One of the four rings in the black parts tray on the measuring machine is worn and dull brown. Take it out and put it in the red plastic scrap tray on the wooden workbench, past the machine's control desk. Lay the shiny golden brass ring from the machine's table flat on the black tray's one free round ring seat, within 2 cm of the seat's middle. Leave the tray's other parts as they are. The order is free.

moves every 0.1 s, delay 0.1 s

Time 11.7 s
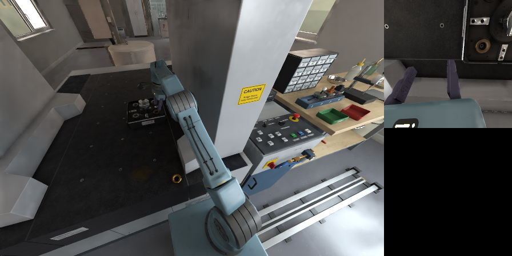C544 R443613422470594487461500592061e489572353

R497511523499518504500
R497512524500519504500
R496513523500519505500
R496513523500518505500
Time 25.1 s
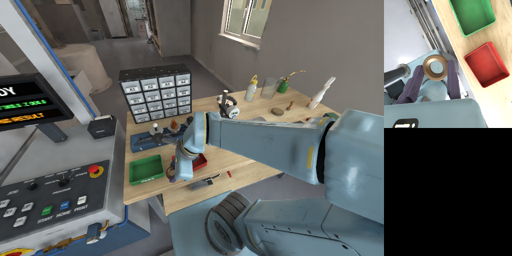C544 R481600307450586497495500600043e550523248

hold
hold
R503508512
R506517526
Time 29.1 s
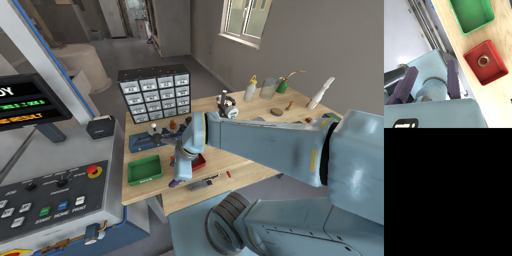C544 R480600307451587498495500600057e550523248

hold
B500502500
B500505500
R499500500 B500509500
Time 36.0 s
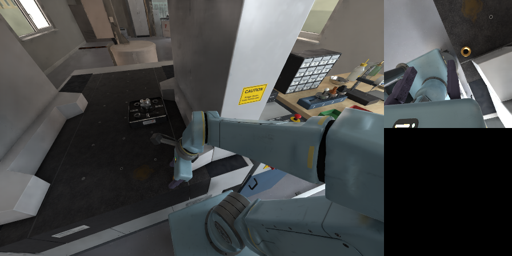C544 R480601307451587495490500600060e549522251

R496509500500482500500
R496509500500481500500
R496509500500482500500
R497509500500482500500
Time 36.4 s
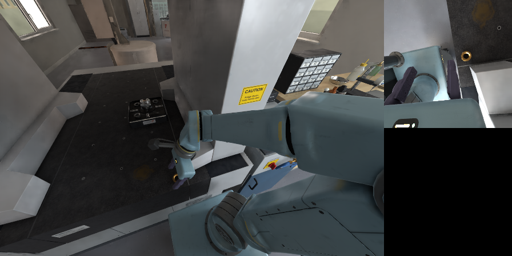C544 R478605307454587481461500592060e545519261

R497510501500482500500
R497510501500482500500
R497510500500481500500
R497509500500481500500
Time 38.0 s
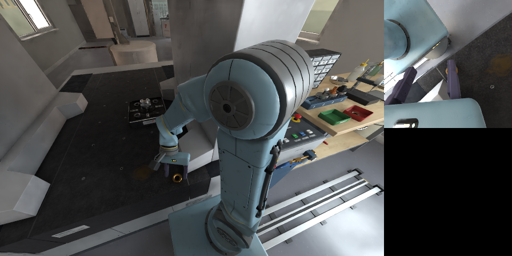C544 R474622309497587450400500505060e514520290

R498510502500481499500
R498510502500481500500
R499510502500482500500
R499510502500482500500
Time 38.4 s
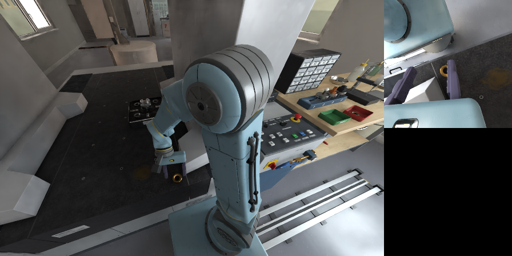C544 R474626310510587451402500480060e507523294

R499509502500482500500
R499510503500482500500
R499510503500482500500
R500510503500482500500
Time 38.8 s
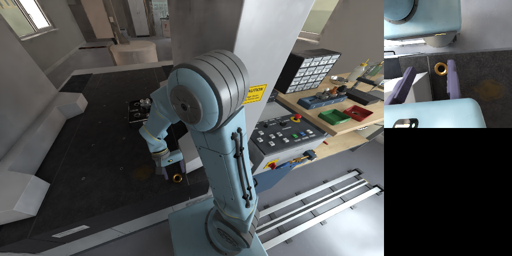C544 R473630311523586455411500454060e501525297

R500510503501482500500
R500511503501482500500
R501511503500481500500
R502511504500481500500e487505500
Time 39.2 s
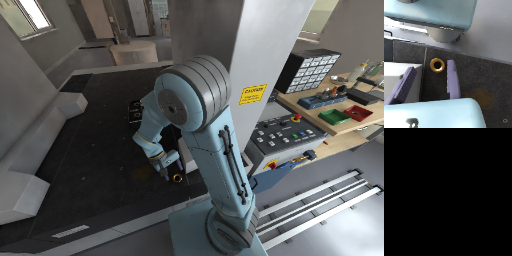C544 R473635312536587465430500429060e496527299

R502512504500482500500
R503512503500482500500
R503512504500482500500
R503512504501481500500
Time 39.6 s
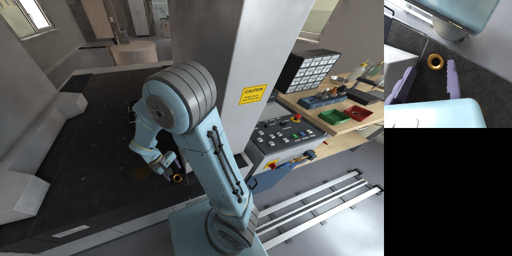C544 R475640314544586476452500412060e491529299

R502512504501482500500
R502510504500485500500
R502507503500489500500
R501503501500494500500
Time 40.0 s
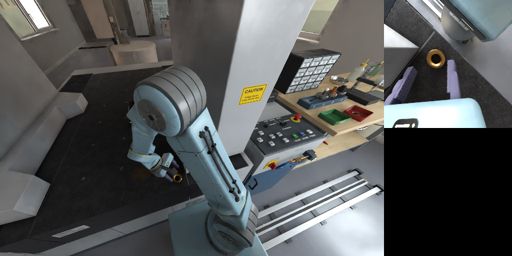C544 R475644315548587486472500404060e488531300

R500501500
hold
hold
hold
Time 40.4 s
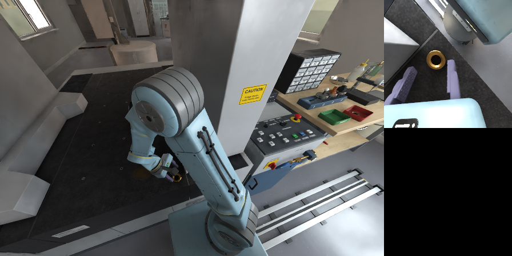C544 R476645315548586487475500403060e488531300

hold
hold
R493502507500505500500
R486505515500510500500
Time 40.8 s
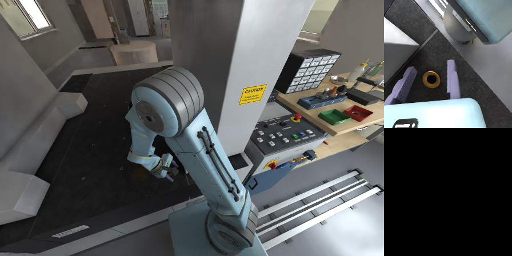C544 R474645317548587486472500404060e487532301

R481510520500513500500
R480513520500513500500
R486518515500509500500
R494521508500504500500
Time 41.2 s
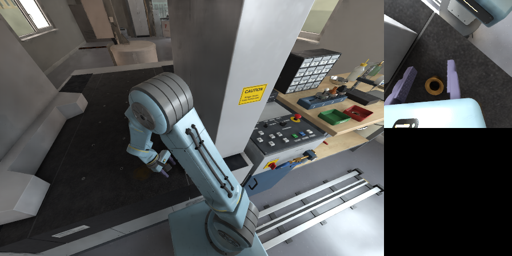C544 R467651325545586478456500410060e480538309

R500519503
R502514503
R503507502
R501503500
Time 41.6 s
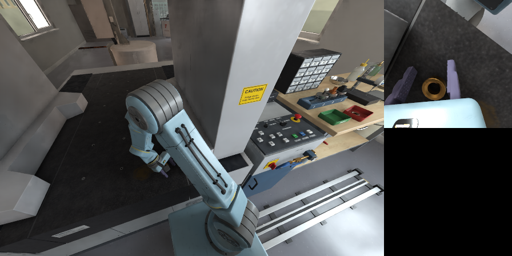C544 R468657326545586477455500411060e477542312

hold
hold
R492494506501503501500
R485490511501507501500
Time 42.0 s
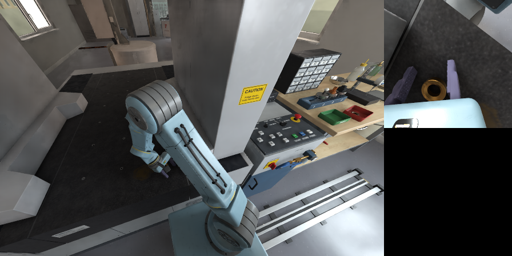C544 R466656327544587477454500411060e477542312

R484494512500508500500
R486501511499506500500
R488506511500505500500
R491508509500504500500
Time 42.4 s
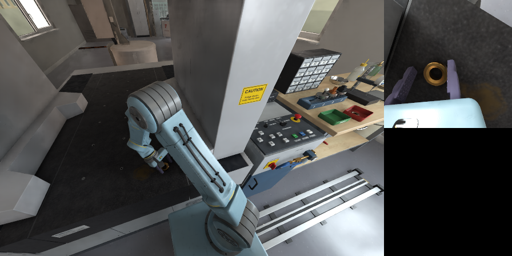C544 R460656332541587473445500417060e475545315

R495506505500503500500
hold
hold
R500500500500500500460
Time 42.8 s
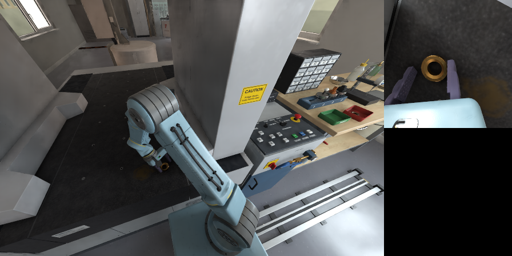C544 R459657333541587472443500418060e474547317

R500500500500500500460
R500500500500500500460
R500500500500500500460
R500500500500500500490
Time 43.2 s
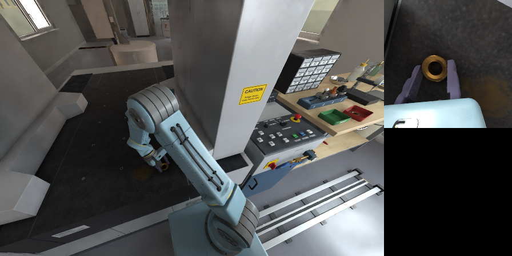C544 R459657333541587472443500418045e474547317

R500500500500500500490
R500497500500500500490
R499484500500503500500
R497470502500506500500
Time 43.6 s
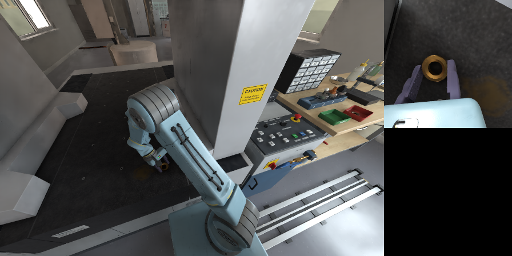C544 R459655333540587471441500419045e476545316

R493464506500511500500
R490465510500515500500
R489469513499518500500
R489475514499519500500
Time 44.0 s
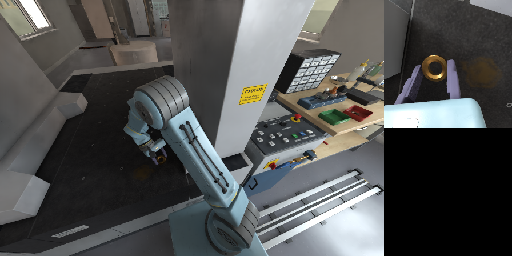C544 R455640337533587463426500433045e482540314

R489480517499519500500
R490483518500518500500
R491486520500519500500
R493489521500519500500
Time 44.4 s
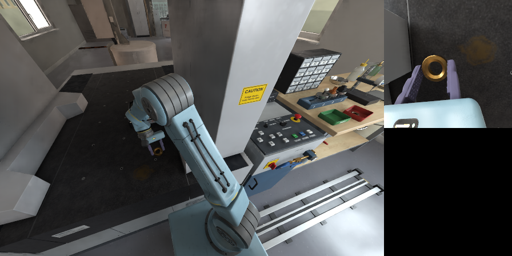C544 R450632346520587454408500460045e484541317

R494493522500519500500
R496495524500519500500
R496498524500519500500
R497499525500519500500
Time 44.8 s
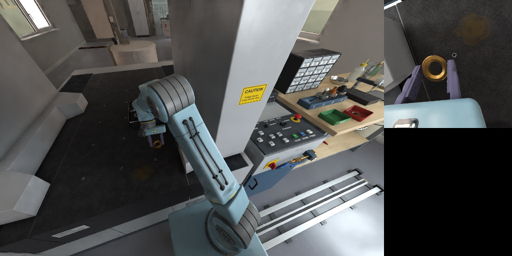C544 R449630355508587451401500485045e485543323

R498500525500519500500
R498500526500519500500e499509511
R498500526500519501500e498509511
R497501526500519501500
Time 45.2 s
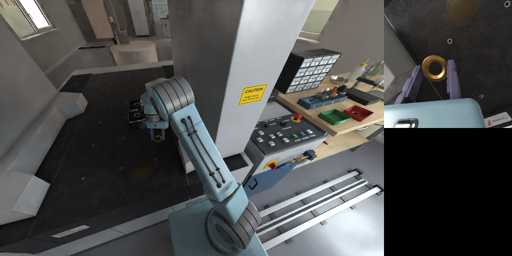C544 R448630366493587451401500513045e485547328

R498501527500519500500
R498500527500519500500
R498501526500519500500
R498501526500519500500
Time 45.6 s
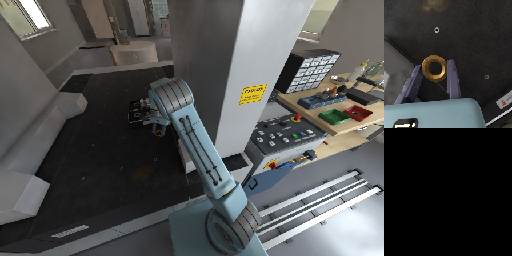C544 R447630378480587454409500541045e485551333

R498500527500519500500
R498500527500519501500
R498501527500519500500
R498501527500519500500
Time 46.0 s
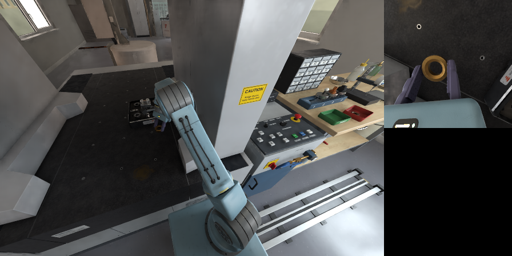C544 R446631390467587462424500565045e485555337

R498500528500519500500
R499500527500519500500
R499501527500519500500
R499501527501519501500
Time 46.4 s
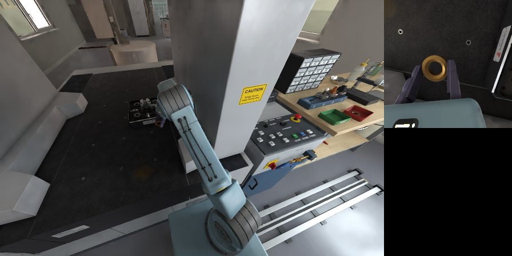C544 R446631402458587473446500584045e485559341

R499501528500519501500
R499500528500519500500
R499501528500519500500
R499500527501519500500
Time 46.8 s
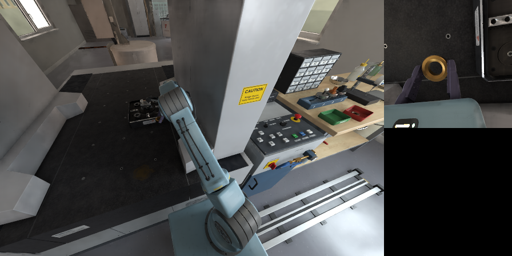C544 R445631414452586486472500596045e484563344

R499500527500519500500
R499500528500519500500
R500501528500519500500
R500500528501519501500
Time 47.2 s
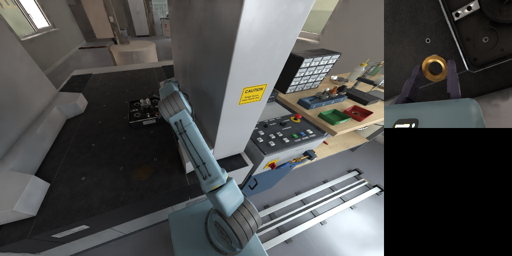C544 R445632426450587500500500600045e483568347

R500500528501519500500
R500500528500519500500
R500501527500518500500
R501501527500518500500
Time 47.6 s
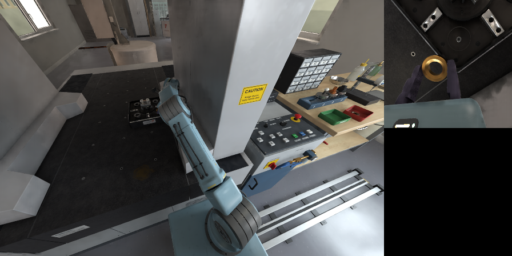C544 R446632438452587514528500596045e482575351

R500500523501516500500
R500500517501512500500
R499500508500506500500
R500500503500502500500
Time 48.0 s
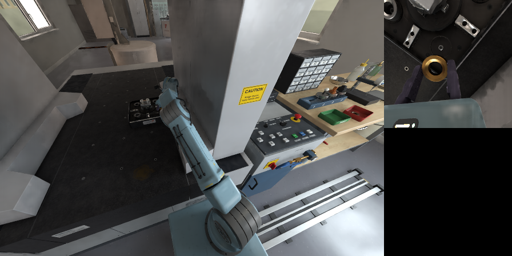C544 R446632446455587522545500590045e482581354

hold
hold
R491508504
R482516508
R481523509
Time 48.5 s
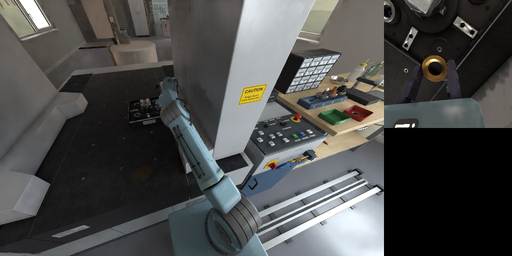C544 R443635447455587522545500589045e482587357

R487522507
R493519504
R497515502
R500507499
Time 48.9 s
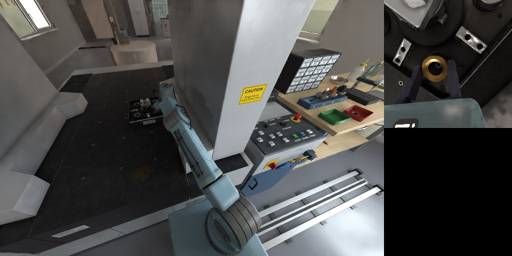C544 R438644449455587522545500589045e482595359

hold
R500500500
hold
hold
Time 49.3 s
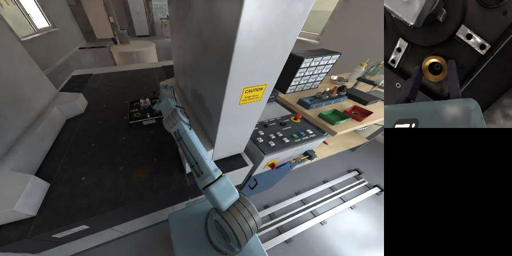C544 R438645449455587522545500589045e482595359

R500500500500500500516
hold
hold
hold
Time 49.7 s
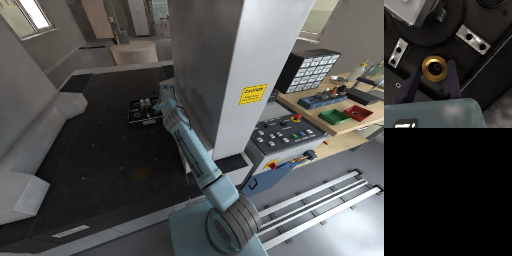C544 R438645449455587522545500589059e482595359

R500498500
R501489501
R503477501
R507469492
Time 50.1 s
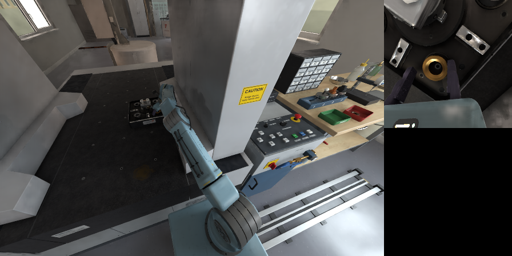C544 R439640450455587522545500589061e483593359

R510466482e489458476
R510463475e487454469
R512464475500500500500e493455471
R510471479
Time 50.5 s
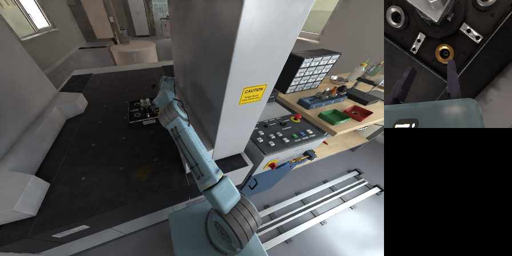C544 R442627442455586523545500589061e479574348

R508479484
R504489492
hold
hold
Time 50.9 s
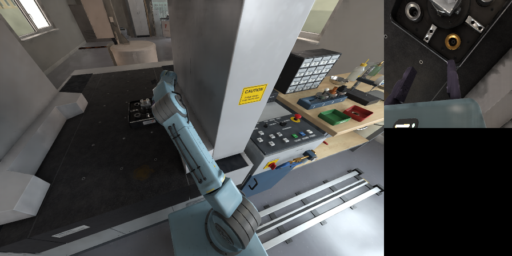C544 R445619436455586523545500589061e479568344

hold
hold
hold
hold
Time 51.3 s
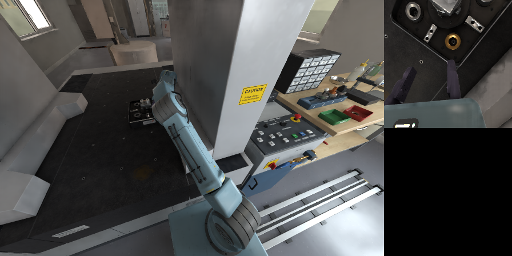C544 R445619436455586522545500589061e479568344

hold
hold
hold
hold
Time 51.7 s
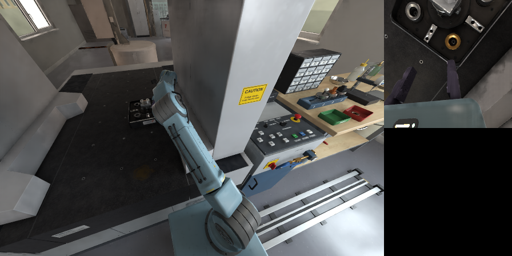C544 R445619436455586522545500589061e479568344

done
